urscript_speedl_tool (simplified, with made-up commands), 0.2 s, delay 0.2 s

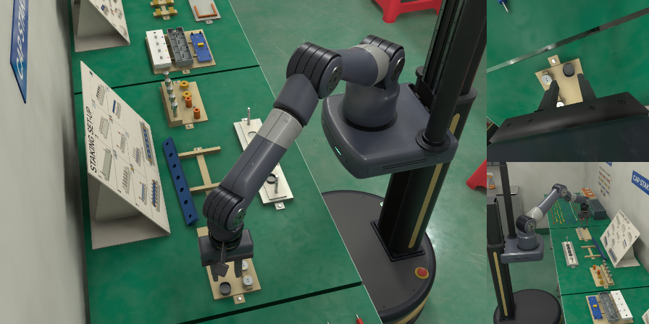R -39 1063 708, -1 100 0, -98 -1 -22, 39. Base. Camera 1925, 0 71 71, 100 0 0

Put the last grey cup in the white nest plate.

speedl(in_tool([0.002, 0.000, 0.006, 0.00, 0.00, 0.00]), a=5)
rq_move(164)
set_base([0.000, 0.000, 0.00])
